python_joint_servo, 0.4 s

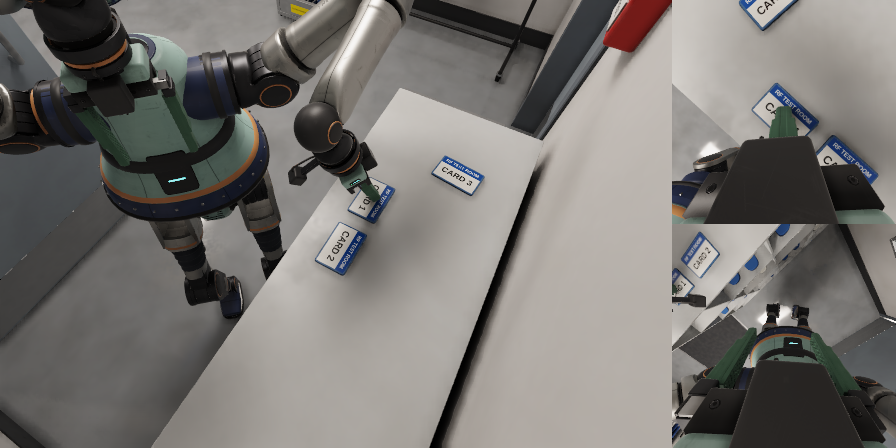R joints 153 0 -102 73 -26 100 -108, 280 48 219, 0 0 -100, 0 -100 0, 80. L joints -10 131 21 130 -71 90 -40, 305 367 19, 0 44 -90, 100 3 1, 0. Torso joints 391. Camera 668 188 607, -47 14 -87, 27 96 0
right.servo_j([2.678, 0.002, -1.777, 1.275, -0.461, 1.746, -1.888])
right.gripper.move(0.080)
left.servo_j([-0.181, 2.289, 0.371, 2.277, -1.245, 1.562, -0.692])
left.gripper.move(0.000)
torso.move(0.391)

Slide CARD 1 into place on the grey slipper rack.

left.servo_j([-0.072, 2.305, 0.422, 2.240, -1.121, 1.666, -0.756])
left.gripper.move(0.040)
